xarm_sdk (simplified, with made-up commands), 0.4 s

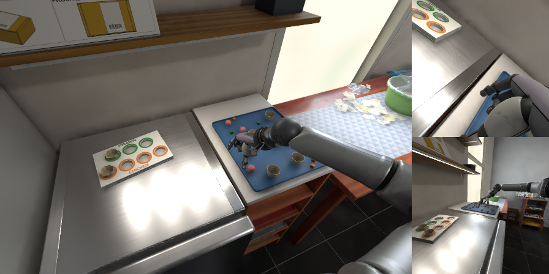R 463 -280 75, -2 26 -97, 100 7 0, 52, tips 13 -4 105, 13 83 105, 5 36 62, -8 34 55. Base. Camera 125 -34 567, 66 -27 -71, -38 -92 0
arm.set_servo_cartesian([462.8, -279.9, 74.6, 179.9, -15.0, 93.9])
arm.set_gripper_position(545)
arm.move_thumb(12.5, -4.4, 104.8)
arm.move_index(12.6, 83.4, 105.4)
arm.move_middle(5.3, 36.4, 62.1)
arm.move_ring(-8.0, 33.8, 55.1)
base.move(0.0, 0.0, 0.0)

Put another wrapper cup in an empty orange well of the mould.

arm.set_servo_cartesian([405.8, -380.2, 73.4, 179.8, -15.2, 96.5])
arm.set_gripper_position(548)
arm.move_thumb(12.5, -4.3, 104.9)
arm.move_index(12.6, 83.3, 105.4)
arm.move_middle(5.3, 36.5, 61.6)
arm.move_ring(-8.0, 33.7, 54.6)
base.move(-0.1, -0.1, 0.0)
